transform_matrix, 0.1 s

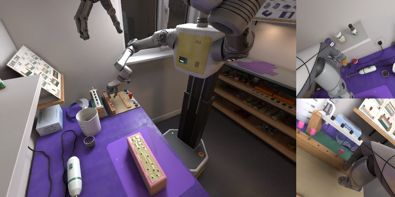R 494 -429 50, 17 -5 -98, 94 -29 17, 8, tips 16 34 134, 16 69 136, 7 48 80, -11 43 71. L 675 -6 606, 0 0 -100, -100 0 0, 104, tips 9 10 133, 25 -112 135, 6 -113 135, -11 -113 131. Base. Camera 893 461 687, -54 -61 -58, -74 67 -1
right matrix: 0.294 0.941 0.167 0.494 0.956 -0.289 -0.052 -0.429 0.000 0.175 -0.985 0.050; gripper: 0.008; thumb: 0.016 0.034 0.134; index: 0.016 0.069 0.136; middle: 0.007 0.048 0.080; ring: -0.011 0.043 0.071
left matrix: 0.000 -1.000 -0.003 0.675 -1.000 0.000 0.002 -0.006 -0.002 0.003 -1.000 0.606; gripper: 0.104; thumb: 0.009 0.010 0.133; index: 0.025 -0.112 0.135; middle: 0.006 -0.113 0.135; ring: -0.011 -0.113 0.131
base: 0.000 0.000 0.000

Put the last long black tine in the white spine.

right matrix: 0.294 0.941 0.166 0.490 0.956 -0.289 -0.052 -0.439 -0.001 0.174 -0.985 0.081; gripper: 0.009; thumb: 0.016 0.033 0.134; index: 0.016 0.070 0.135; middle: 0.007 0.048 0.079; ring: -0.011 0.044 0.071
left matrix: 0.000 -1.000 -0.002 0.675 -1.000 0.000 0.002 -0.006 -0.002 0.002 -1.000 0.606
